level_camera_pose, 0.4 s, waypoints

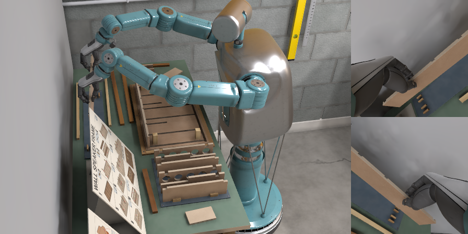R -372 1000 1662, -1 100 0, -99 -1 -14, 3, tips 15 38 125, 21 55 126, 4 55 125. L -339 1001 1421, -1 100 0, 99 1 14, 3, tips 16 -38 124, 22 -55 125, 6 -56 126. Base. Camera 1197, 0 61 79, 100 -1 0
R407750666499600500401499486003t500500500i500500500m500500500 L415750605499600500599501514003t500500500i500500500m500500500 B500500500

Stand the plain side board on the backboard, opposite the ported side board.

R408750665498600500401498486000t505537481i498474487m500490494 L416750605498600501599502514000t504465481i498521489m499514493 B420565432
